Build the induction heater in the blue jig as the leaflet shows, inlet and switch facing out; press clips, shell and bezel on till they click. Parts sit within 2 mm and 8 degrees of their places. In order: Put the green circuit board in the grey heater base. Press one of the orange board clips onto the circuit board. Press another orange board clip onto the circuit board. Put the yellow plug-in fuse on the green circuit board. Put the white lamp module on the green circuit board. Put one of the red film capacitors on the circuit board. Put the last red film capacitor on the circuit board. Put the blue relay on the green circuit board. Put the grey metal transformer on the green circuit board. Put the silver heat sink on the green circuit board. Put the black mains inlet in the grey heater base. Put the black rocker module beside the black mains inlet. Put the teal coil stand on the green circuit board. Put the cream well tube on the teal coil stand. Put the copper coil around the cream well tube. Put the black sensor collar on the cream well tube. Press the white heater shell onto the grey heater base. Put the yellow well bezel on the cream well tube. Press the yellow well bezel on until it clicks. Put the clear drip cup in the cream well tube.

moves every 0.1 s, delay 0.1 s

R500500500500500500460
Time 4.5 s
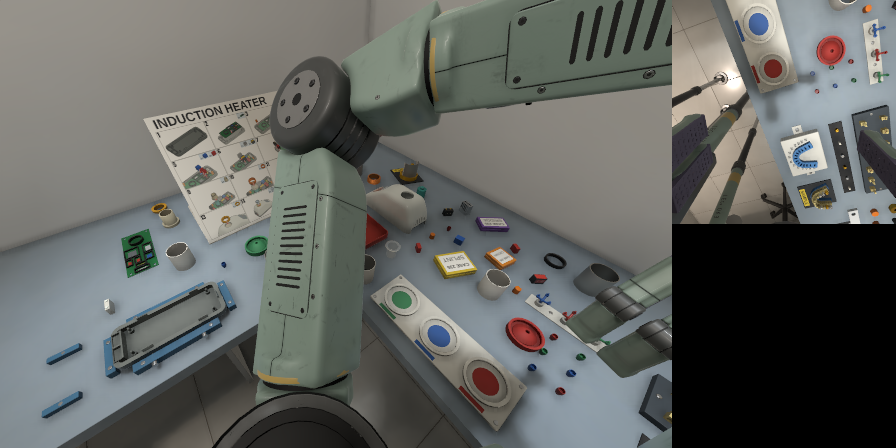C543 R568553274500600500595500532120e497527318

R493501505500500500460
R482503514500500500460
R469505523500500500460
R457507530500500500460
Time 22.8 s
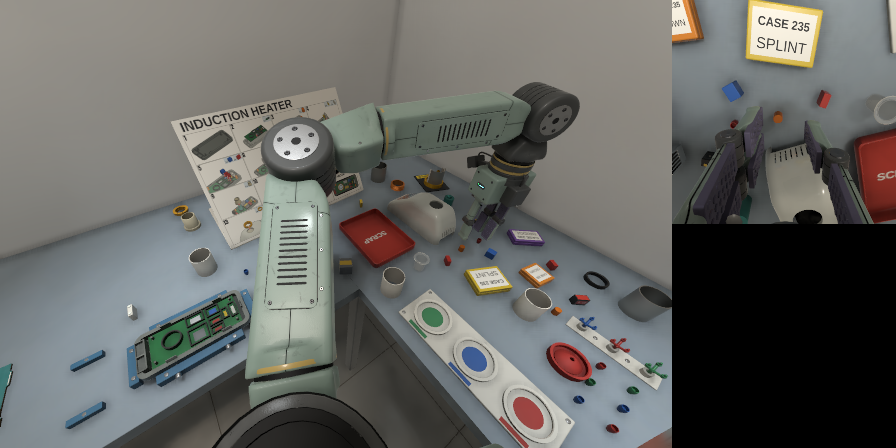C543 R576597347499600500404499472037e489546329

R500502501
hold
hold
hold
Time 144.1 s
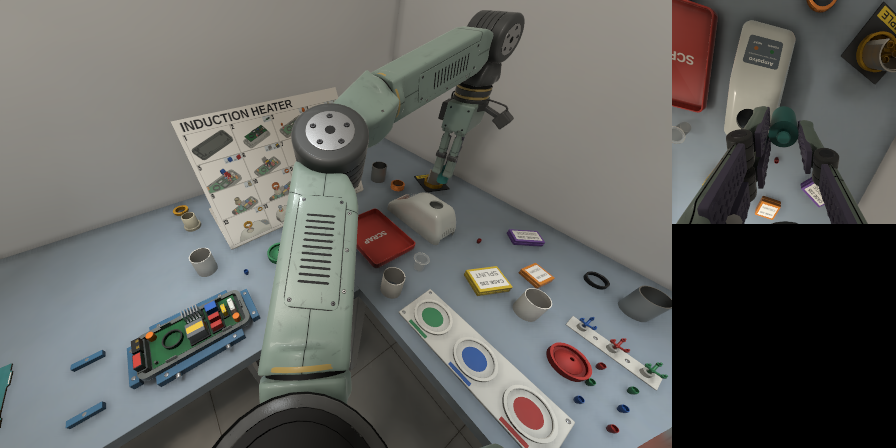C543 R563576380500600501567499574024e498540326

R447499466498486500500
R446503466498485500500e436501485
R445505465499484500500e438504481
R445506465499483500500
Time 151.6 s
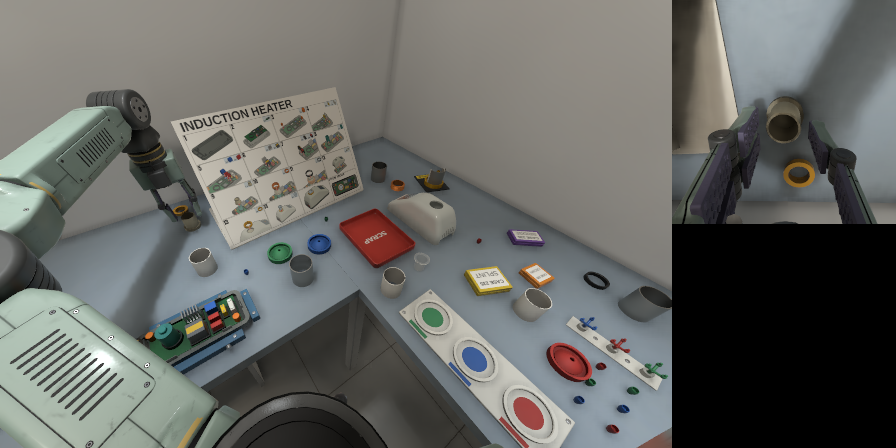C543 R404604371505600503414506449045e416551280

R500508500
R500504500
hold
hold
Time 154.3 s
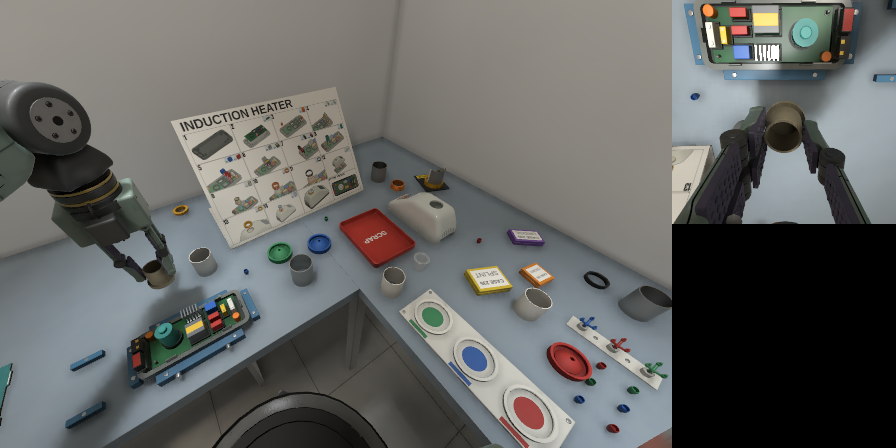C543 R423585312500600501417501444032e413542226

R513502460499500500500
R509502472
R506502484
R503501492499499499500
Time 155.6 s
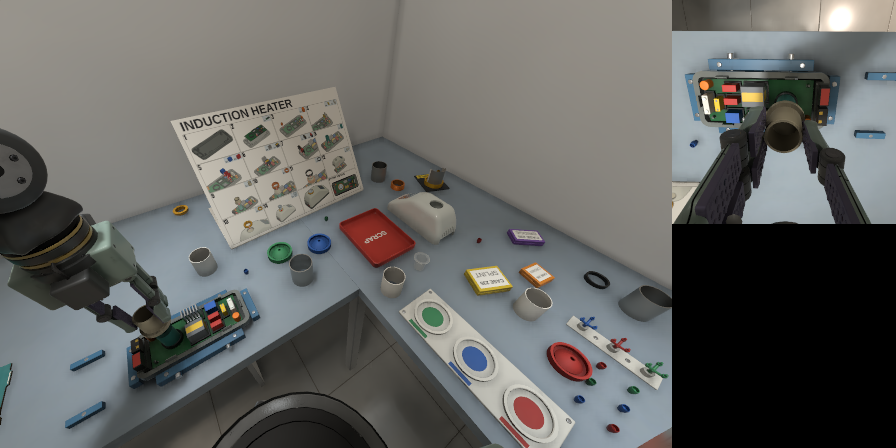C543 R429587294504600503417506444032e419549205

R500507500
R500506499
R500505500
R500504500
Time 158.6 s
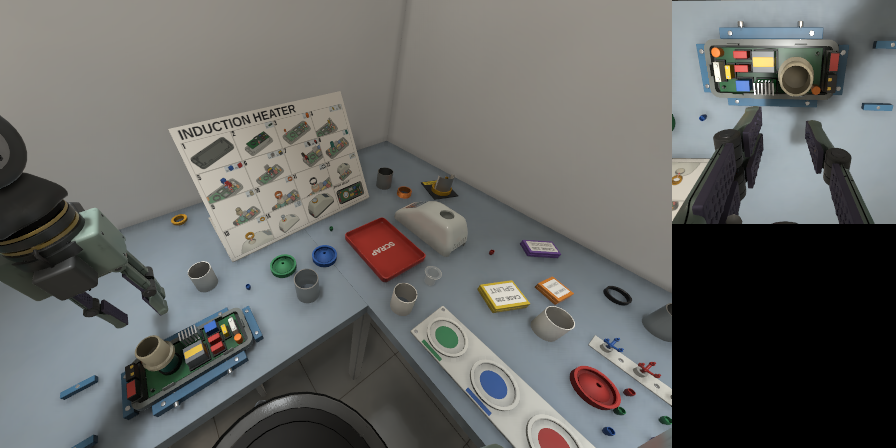C543 R429582294505600503417506444039e419546206

R502500501500500500516
R510501509
R521502519
R533504529500499500500e491489533
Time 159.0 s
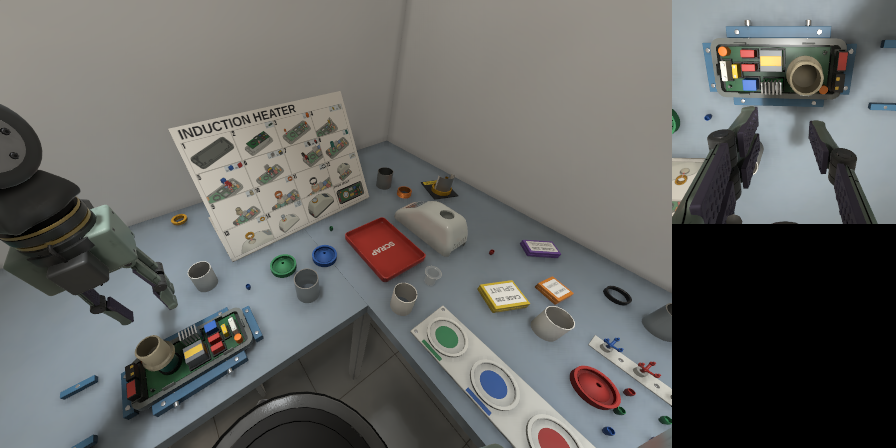C543 R434582298505600503418506444053e418544210

R541505536500498500500e485495547
R545505539500498501500e482501559
R546504540500498500500e488497562
R547503541500498500500e495493564
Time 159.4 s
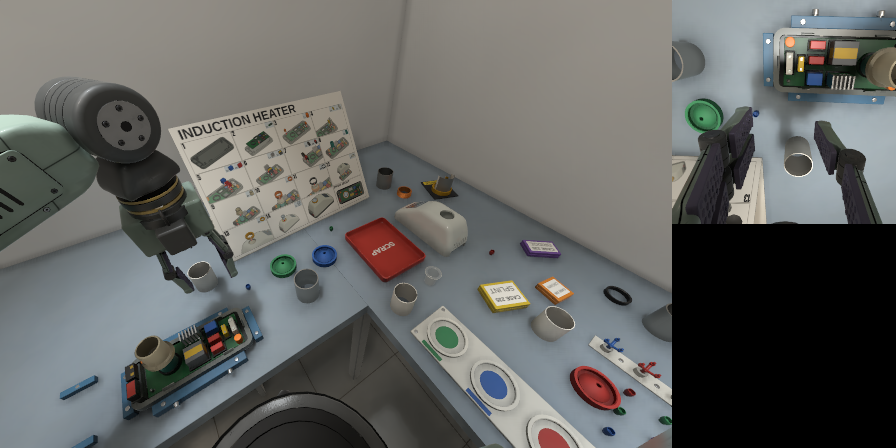C543 R453584315504600503419505441055e412542234

R546501540500498500500e500495565
R547500542500497500500e503502571
R546499541500497500500e510500568
R546500540501498500500e515504567
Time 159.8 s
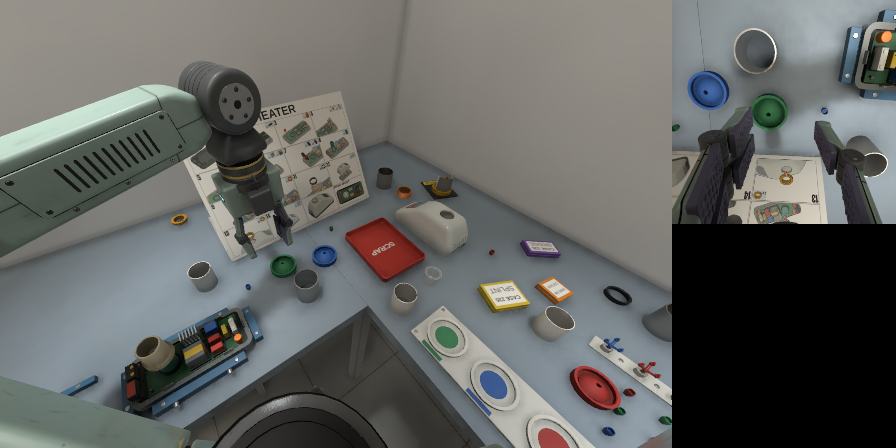C543 R473584332503600501421503438055e414540263

R547499541501498500500e521503565
R546500542500497500500e528498559
R546500542500497500500e532504559
R547500541501497500500e535507556
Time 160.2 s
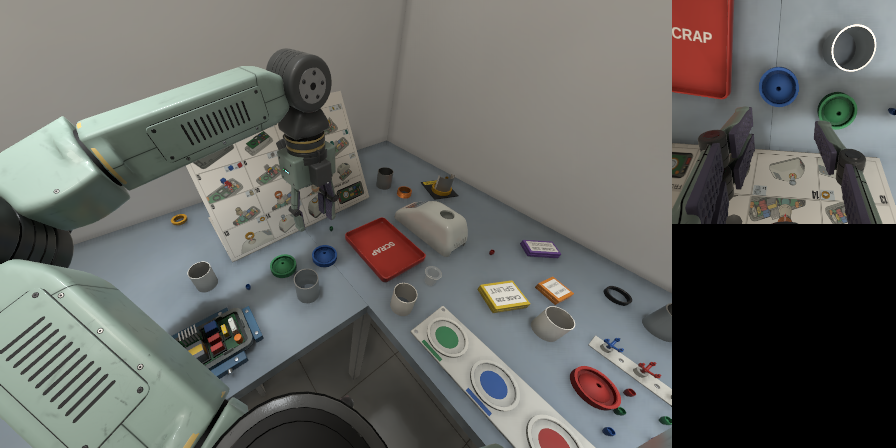C543 R491584348502600501424502436055e422540284

R546501541501497500500e539501548
R546500542501498501500e544496542
R546499542501498500500e547498539
R545500541500497500500e549501536
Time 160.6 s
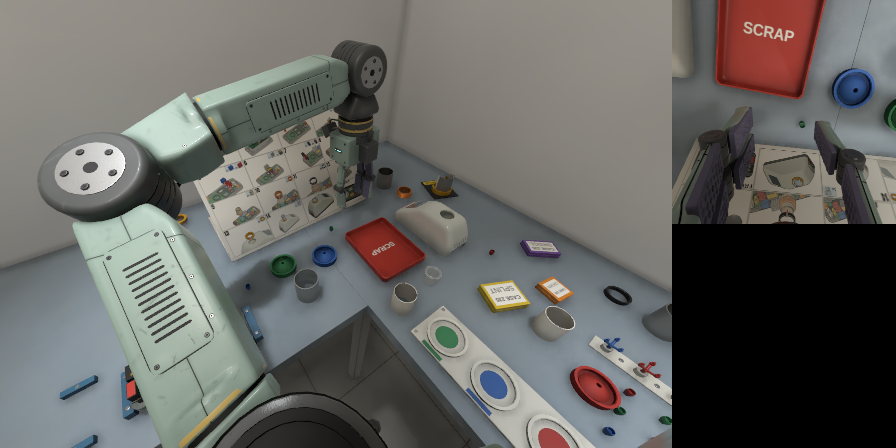C543 R512584366501600500426501433055e440541307

R545500542
R545500541501498500500
R546501542501498500500
R546504543501498500500
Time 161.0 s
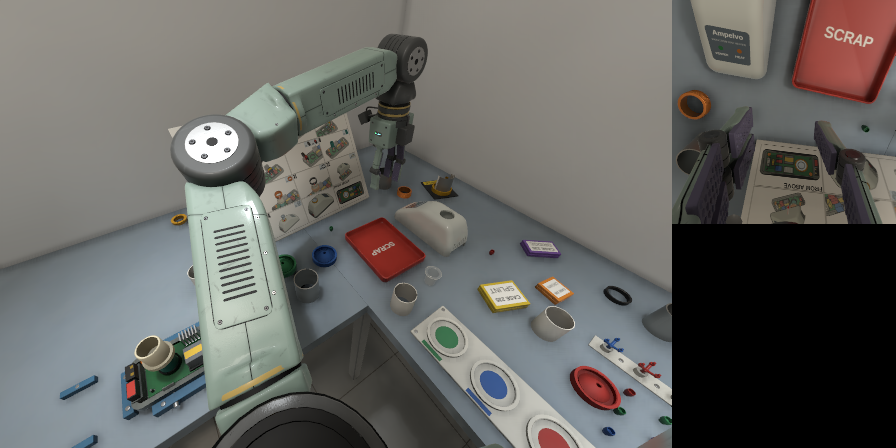C543 R532584383501600499428500430055e464542321

R543508541501498500500
R539514537501498500500
R532519531
R521522521
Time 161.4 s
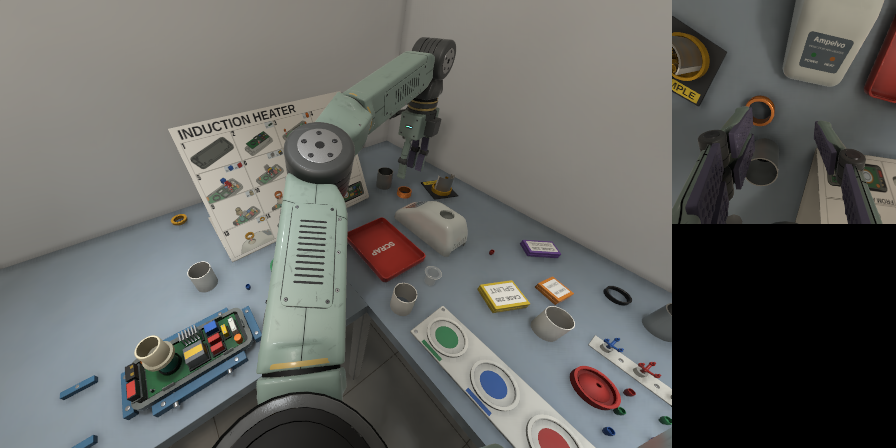C543 R551589399500600499430499428055e494547329

R510520512502499500500
R502514507
R500509503
R499504501500500500500
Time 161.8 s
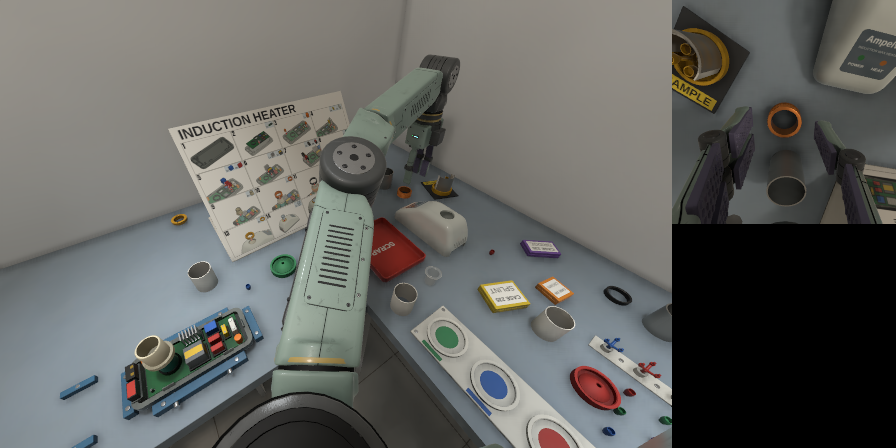C543 R555596404500600500431500428055e505553330

hold
hold
hold
R496510503
R493520505
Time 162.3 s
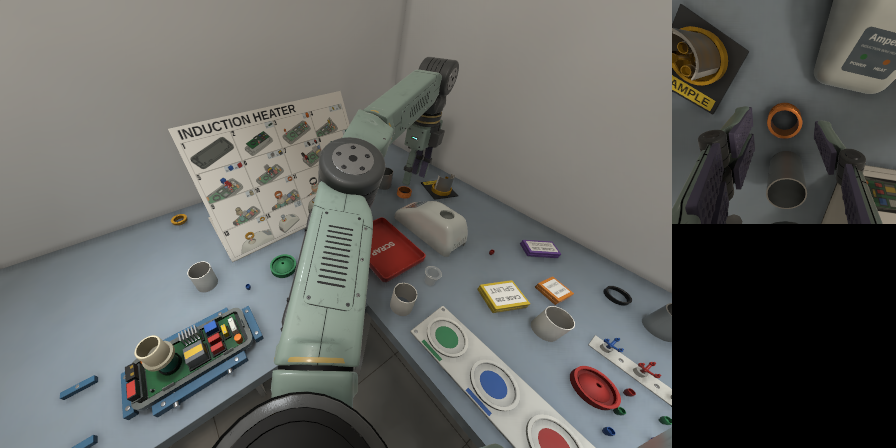C543 R555597404500600500431500428055e505553331

R492524506
R494521505
R497517502
R499515501
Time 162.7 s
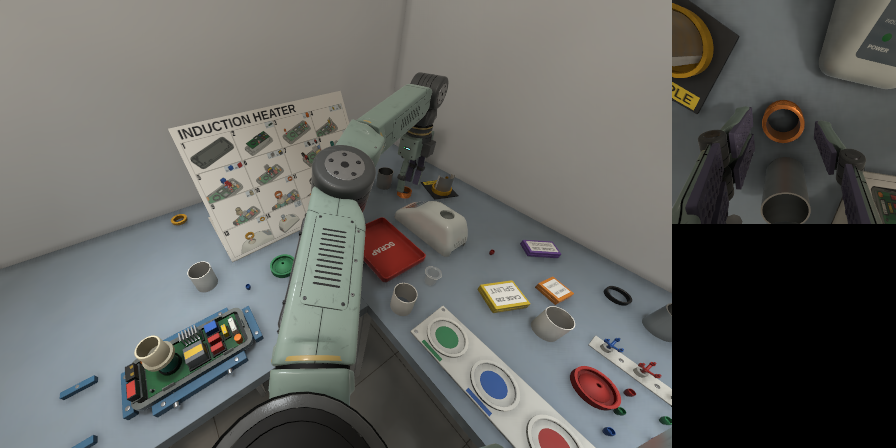C543 R552605406500600500431500428055e502557332

R500510500
R501506500
R500503500
hold
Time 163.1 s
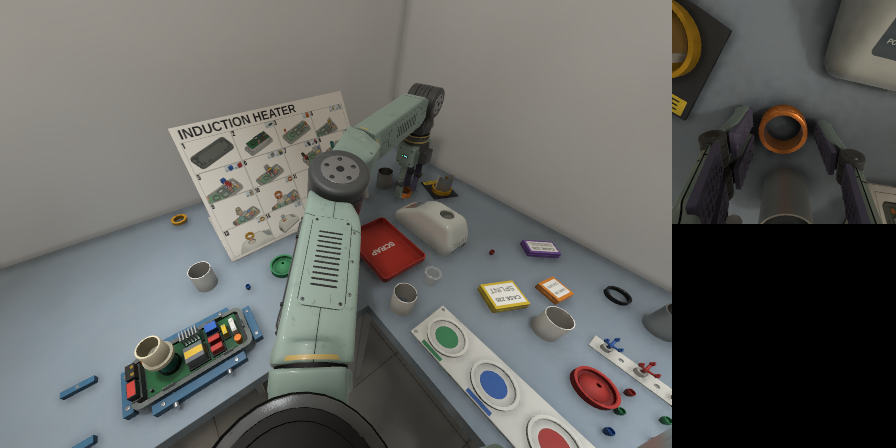C543 R552610406500600500431500428055e500559333

hold
hold
R500500500500500500484
hold
hold
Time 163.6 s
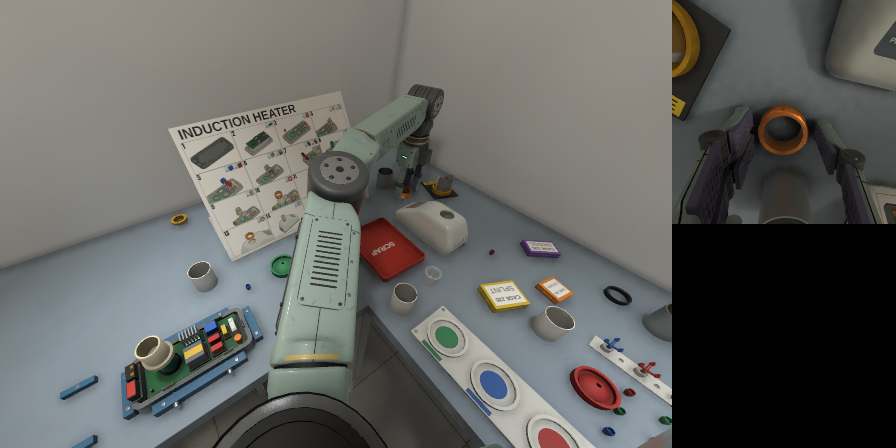C543 R552611406500600500431500428054e500559333

hold
hold
hold
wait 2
R500490500
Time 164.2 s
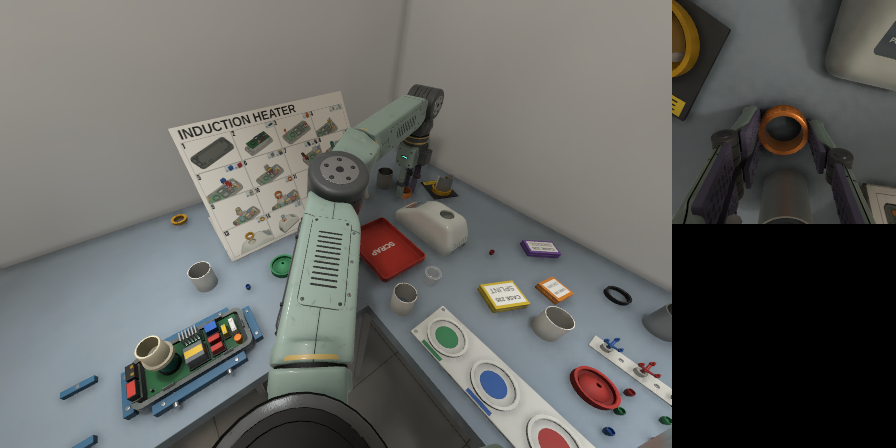C543 R552611406500600500431500428041e500559333

R500477499
R496460495
R489451488500501500500
R477453478500502500500
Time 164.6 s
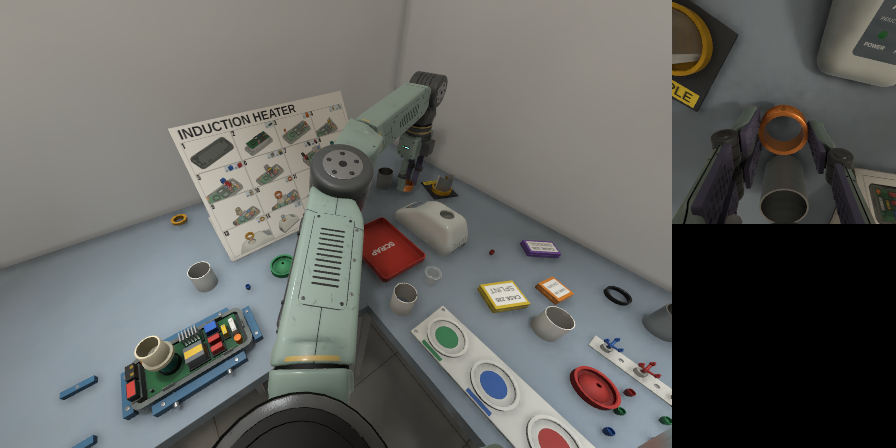C543 R551601405500600500431500428041e501555332

R468462467500502500500e444469487
R460476460500502500500
R456486456499502500500
R455494454499502500500
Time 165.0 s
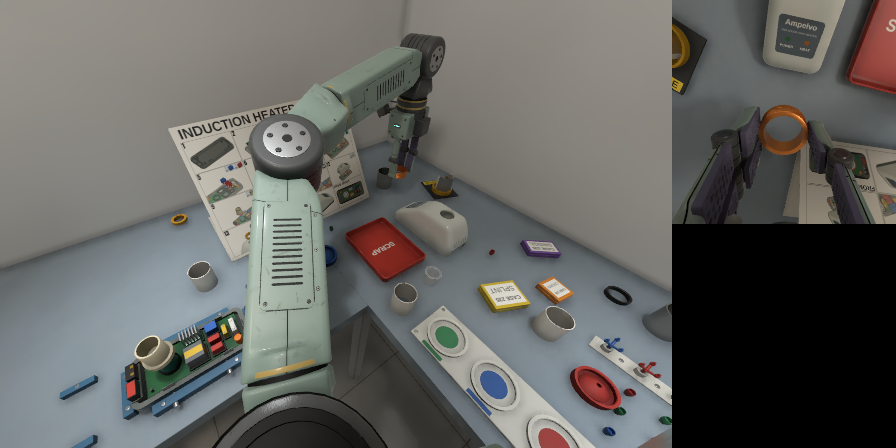C543 R536584390500600501429501430041e472540324

R456498454499502500500e440493473
R456500454498502500500e443507475
R455501455498502500500e446510472
R454501455498503500500e449506466
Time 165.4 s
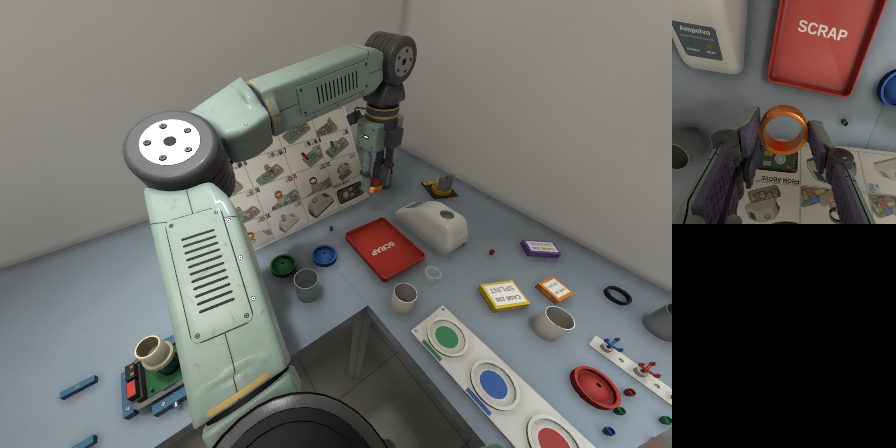C543 R520583373500600502427501432041e452539315

R454500454499503500500e452504461
R455501454499502500500
R455501453499502500500
R455500454498503500500
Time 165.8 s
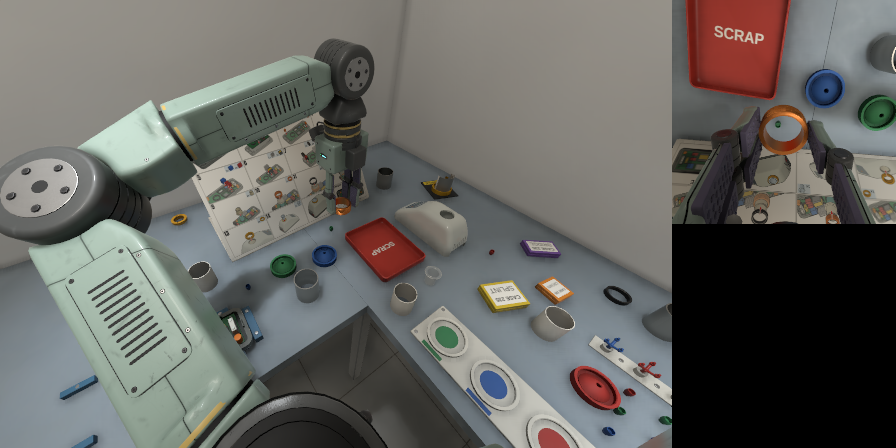C543 R500583353500600502424501435041e431542298

R455500455498503500500e467505447
R456501455499503500500e471508445
R455501454e473515443
R456501455499502500500e479512439
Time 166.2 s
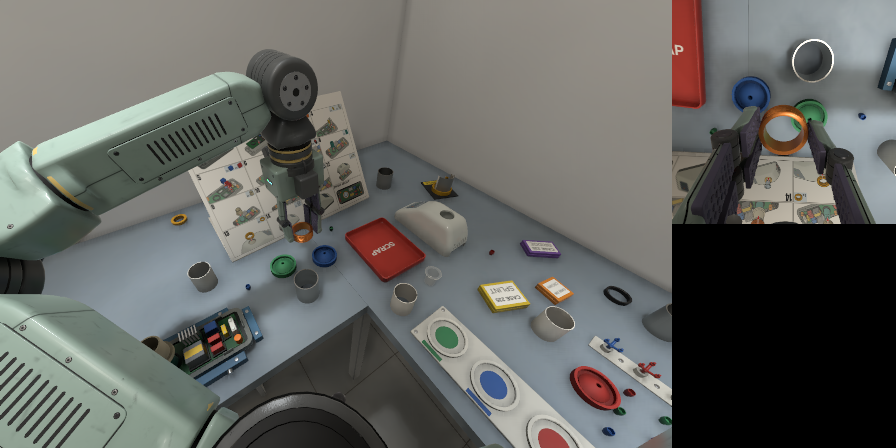C543 R481583334500600501422501438041e415545274

R455500455498503500500e488499428
R455500454e495497423
R455500454499502500500e501502424
R455500455500502500500e508503424
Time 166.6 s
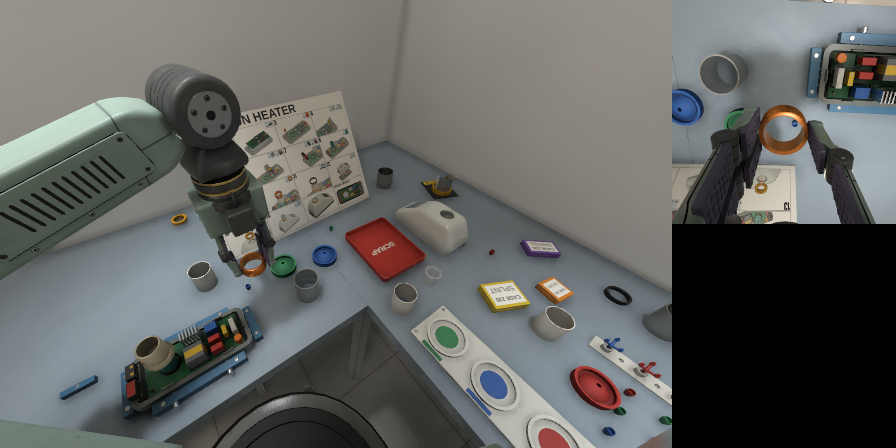C543 R461583314500600501420501440041e409547244

R457501456499502500500e516500426
R460501458499502500500e521499434
R465501464e524497445
R472502472e520499459
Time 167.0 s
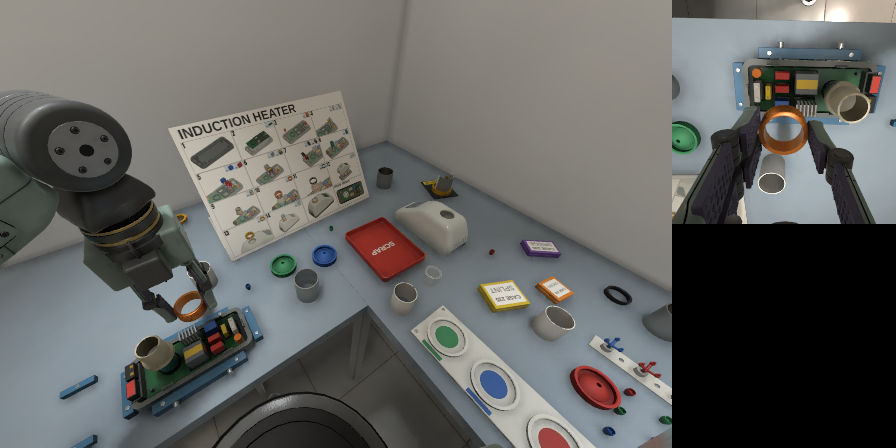C543 R443584295500600501418501443041e415548213

R480503481500501501500e515499473
R487503488e513495482
R494502494e510492491
R498501498499500500500
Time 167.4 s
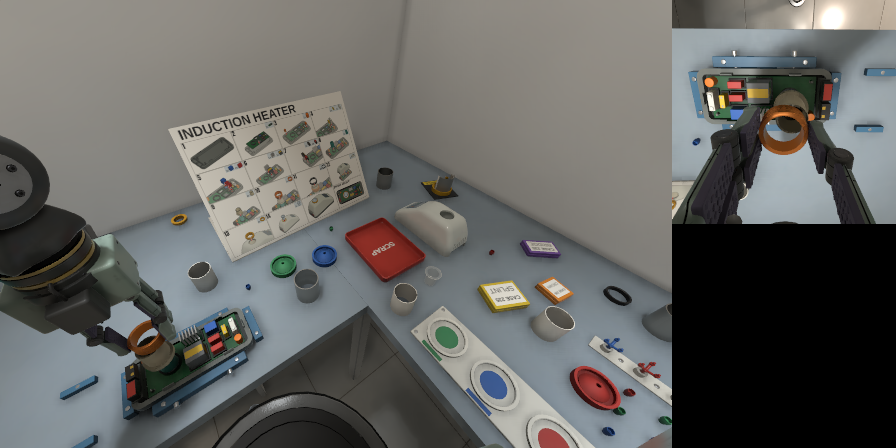C543 R433585285500600501417500444041e423547198

hold
hold
hold
R499501498
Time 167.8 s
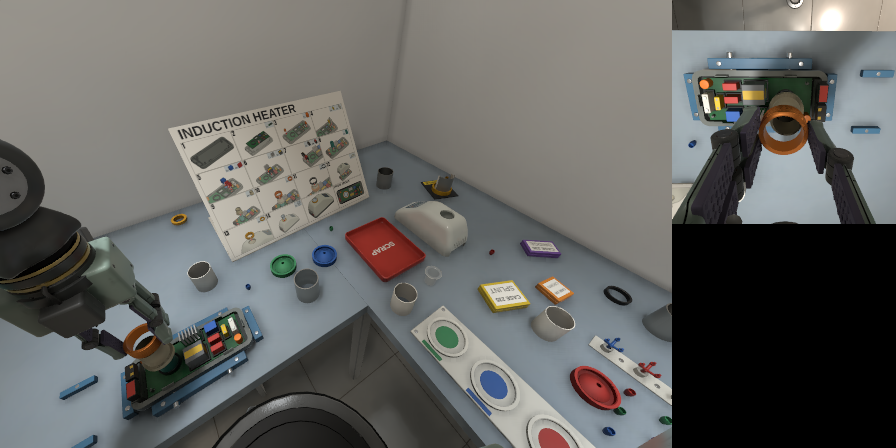C543 R433585285500600500417500444041e423546198

R499503497
R499503498
R499503499
R500504500
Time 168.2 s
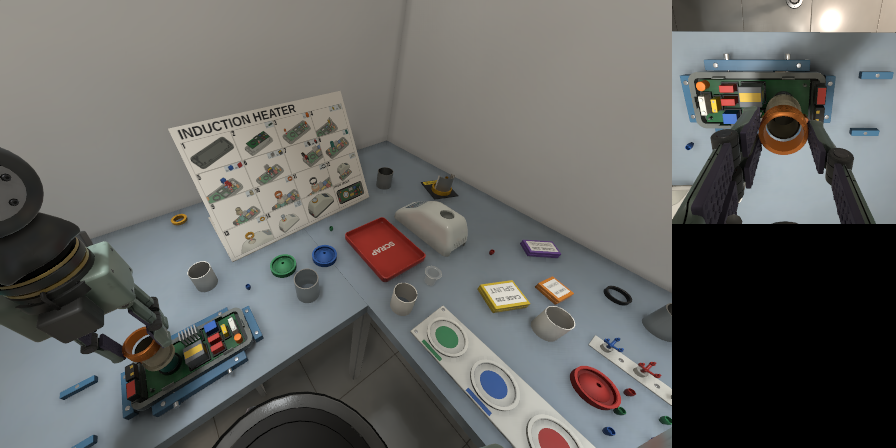C543 R433586284500600500417500444041e424547197

R500505500
R500506500
R500508500
R500509500
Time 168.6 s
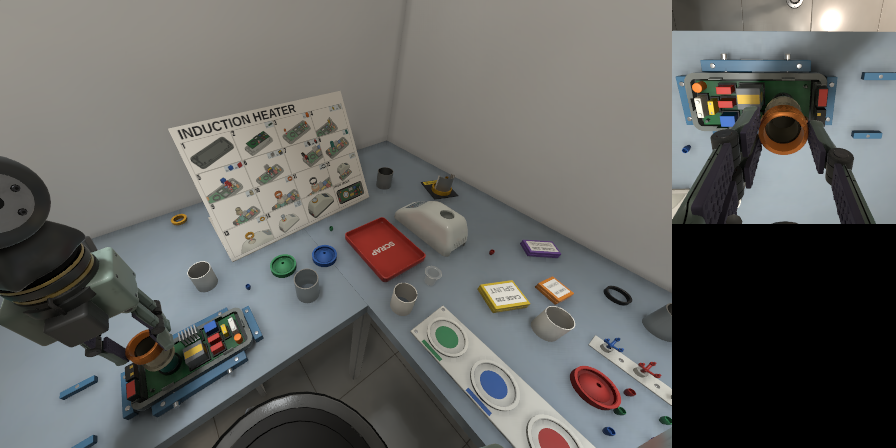C543 R433588284500600500417500444041e423548197

R500509500
R500509500
R500509500
R500507500
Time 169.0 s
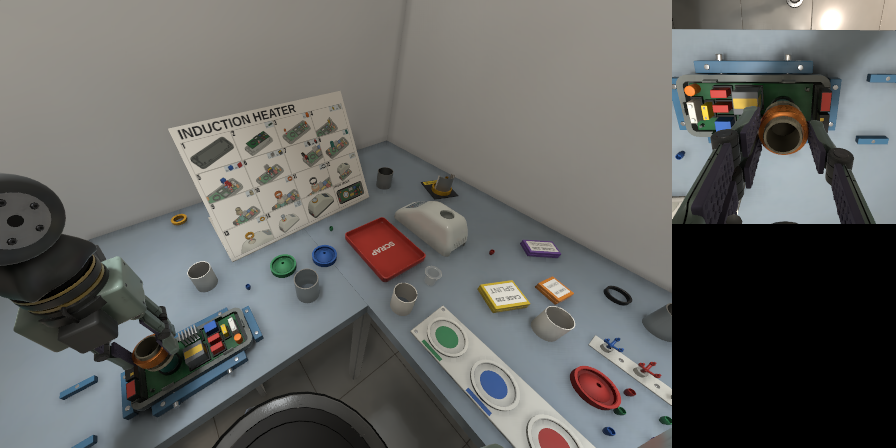C543 R433593284500600500417500444041e423550197

R500505500
hold
R500501500
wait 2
R500501500500500500507
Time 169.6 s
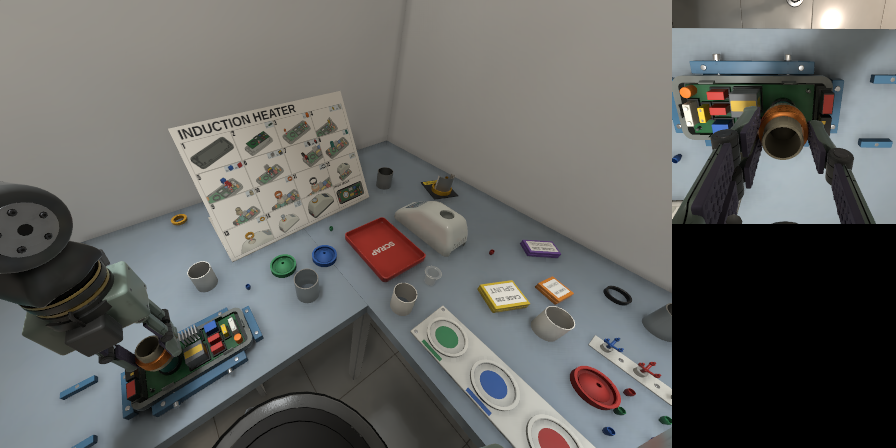C543 R433594284500600500417500444041e423551196

hold
hold
hold
hold
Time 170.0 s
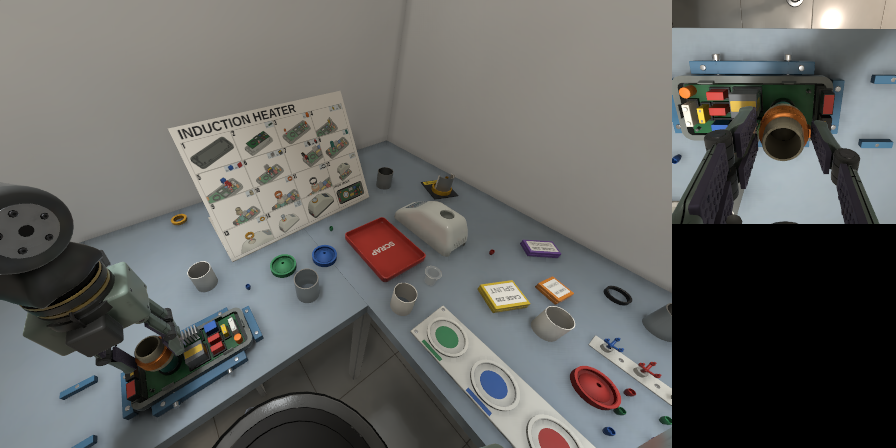C543 R433594284500600500417500444049e423551196

hold
R500491500500500500504
R500483500
R500480500
R504480502
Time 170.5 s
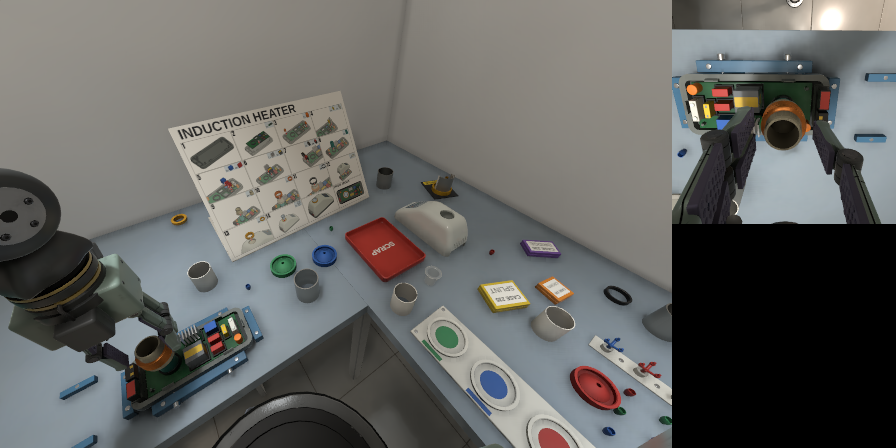C543 R433590284500600500417500444053e423550197

R521483514
R541486526e489480534
R552492529e480489547
R557497528e477496556
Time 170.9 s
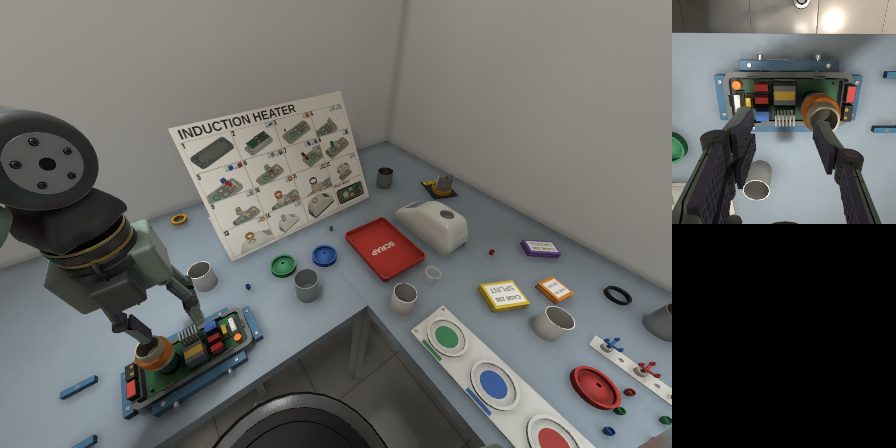C543 R445582292500600500417500444053e421542204

R558499525e480497562
R560500522e485497567
R561500519e496487564
R562501516e501489569
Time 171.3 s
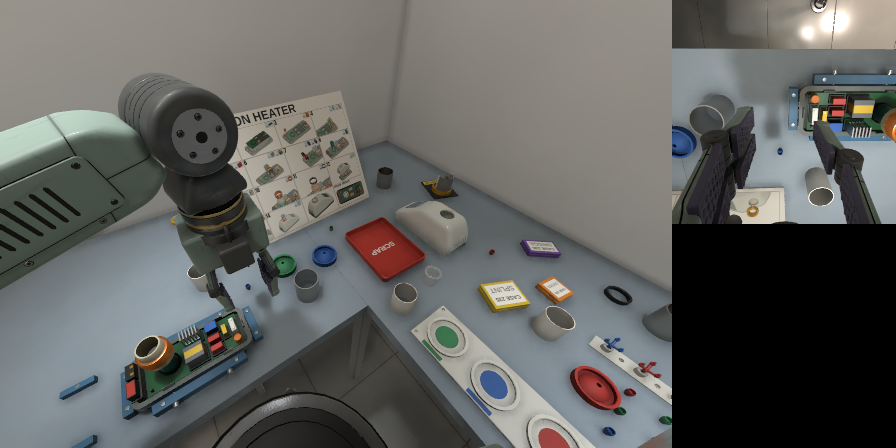C543 R470582302499600500417499444053e414540231

R562501514e503500580
R563501513500501499500e511502585
R563500511e522503584
R565500508e532503583
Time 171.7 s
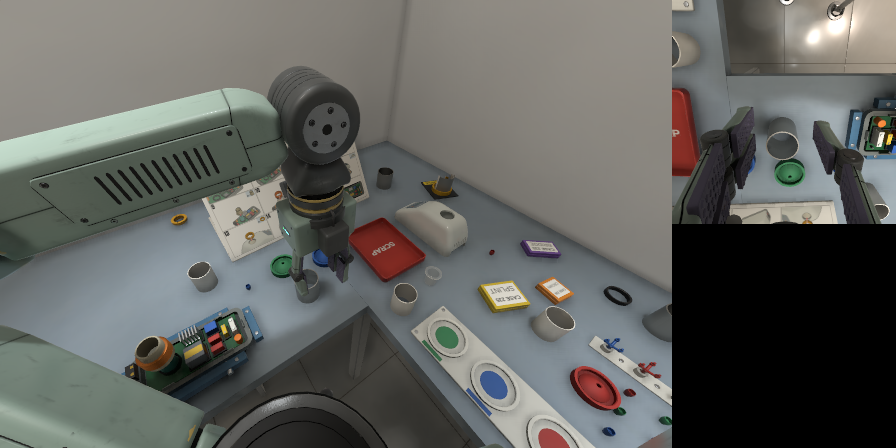C543 R501582308499600500417499445053e420536274

R563501507501500499500e540503574
R563500507e548503569
R563500506e554507564
R564500504500501499500e559504555
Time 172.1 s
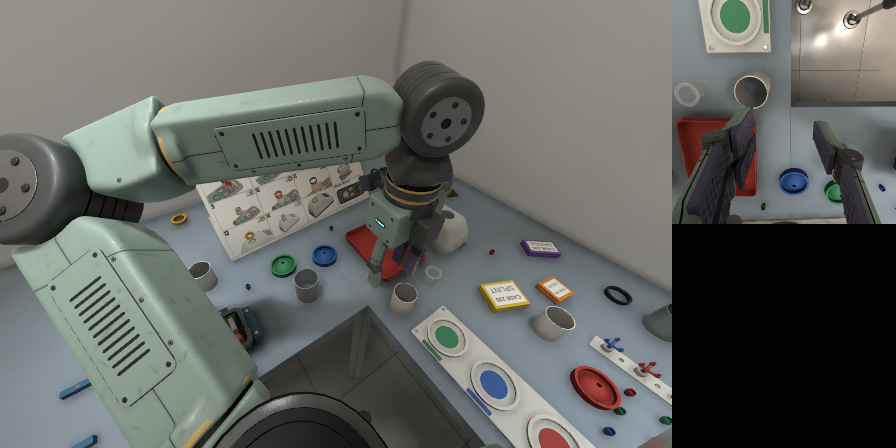C543 R525582311499600500417499445053e434537298

R566501503e564505548
R565500503e564503538
R564500503e565507531
R565500502501501499500e566504523
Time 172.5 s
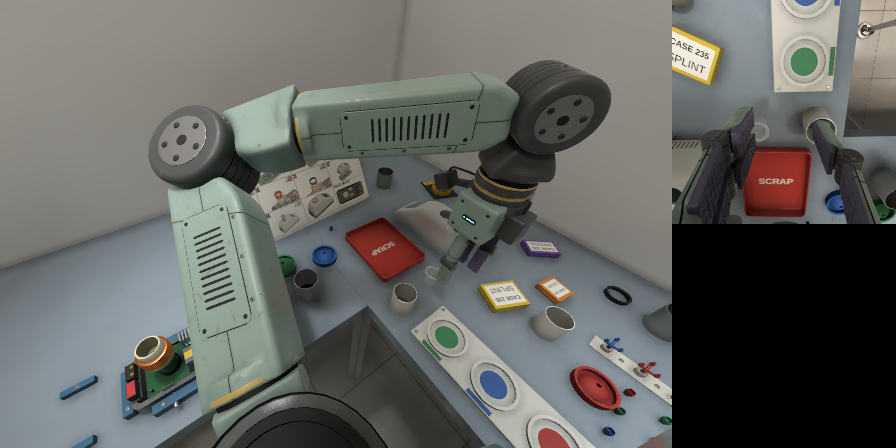C543 R553582312499600500416499445053e461538318

R565501502e563498513
R565501502e562495506
R564501502
R563500502
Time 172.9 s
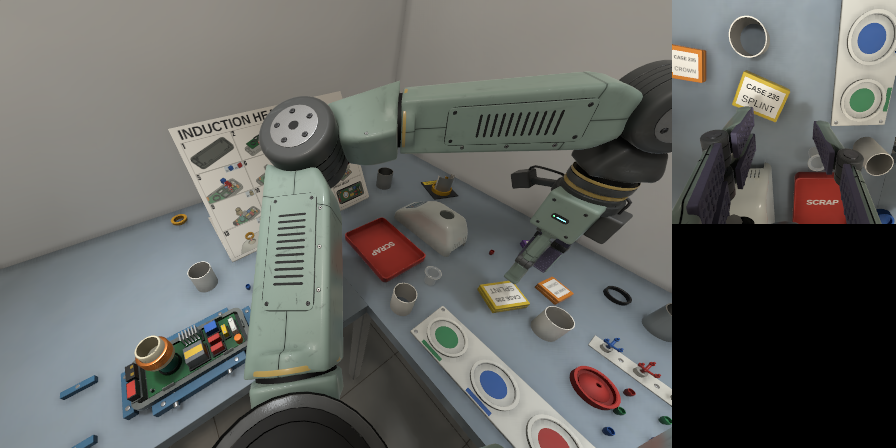C543 R584582312499600500416499446053e497537325

R564500503500501499500
R564501503
R563502503
R563502504
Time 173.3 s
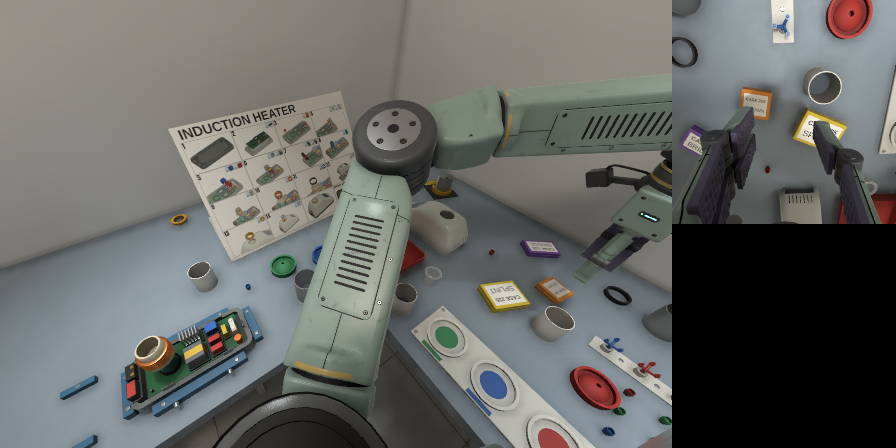C543 R609582312499600499415498447053e518538322

R564506505
R561511505501501498500
R553518505
R543524506
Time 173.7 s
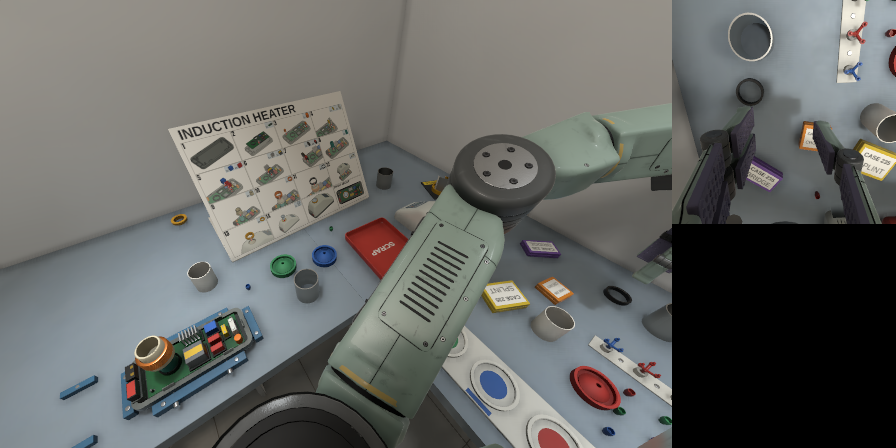C543 R636585313499600499415499448053e545543310

R528526505
R515524504
R506518504
R501510503
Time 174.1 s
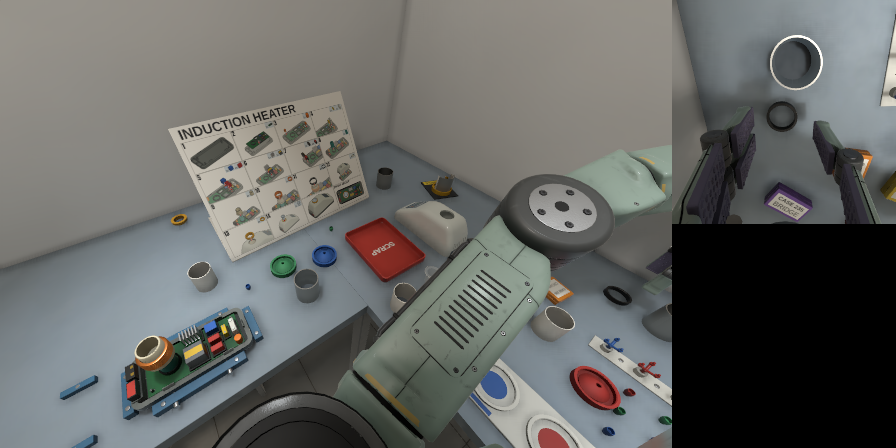C543 R646595315500600499415500448053e558551301

hold
R500501501
hold
hold
R497511503
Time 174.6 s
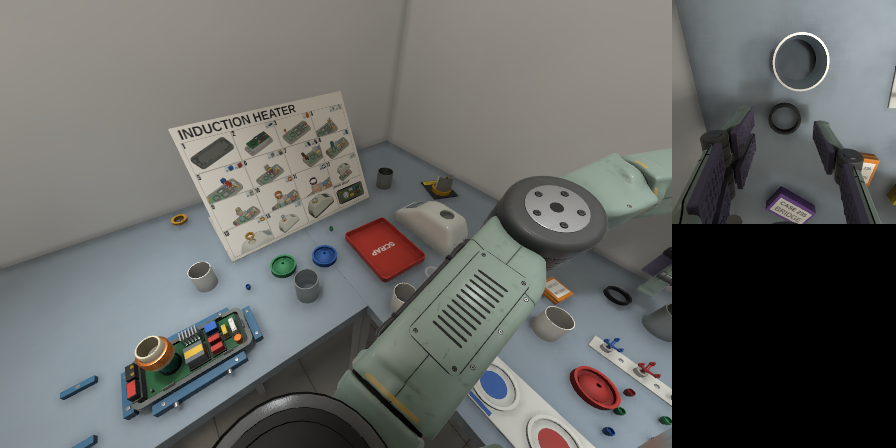C543 R646597315500600500415500448053e558552302

R495522506
R496525507
R497521506
R498518503
